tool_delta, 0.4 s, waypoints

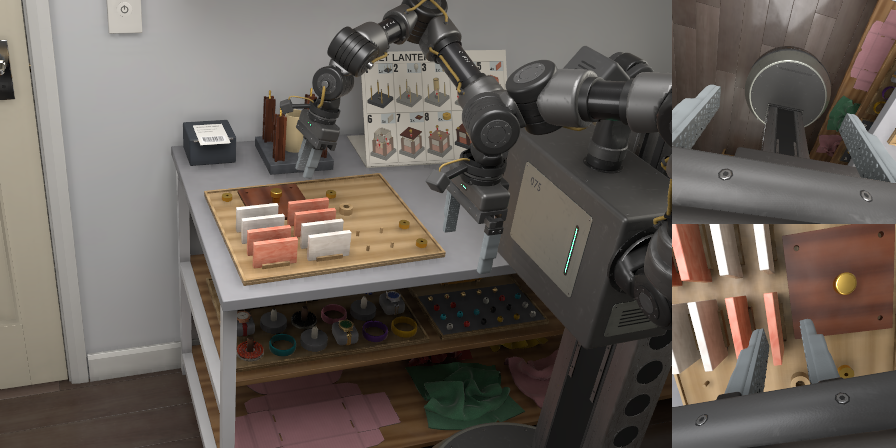R -3 841 1609, -23 97 -11, -44 -1 90, 30. L 260 674 1072, 0 100 0, -33 0 94, 110. Base. Camera 982, 4 52 85, 100 -8 0

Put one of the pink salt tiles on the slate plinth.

R497482524498500512500 L500500500 B500500500
